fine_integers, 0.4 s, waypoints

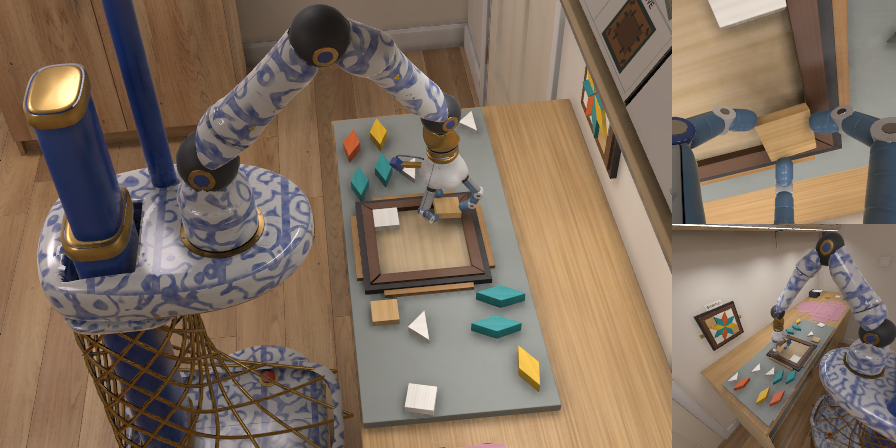R 493 66 854, 6 5 -100, 70 71 8, 52, tips 0 -36 138, 29 17 136, -29 17 136. Base. Camera 283 -1316 2230, 0 70 -71, 100 -6 -7
49282,6563,85418,11890,28726,1109,5222,0,-3555,13783,2873,1667,13603,-2886,1713,13587,0,0,0

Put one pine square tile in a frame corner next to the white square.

49196,6462,84518,11740,28340,2645,3724,0,-3116,13620,2664,1364,13498,-2686,1313,13488,4,6,0
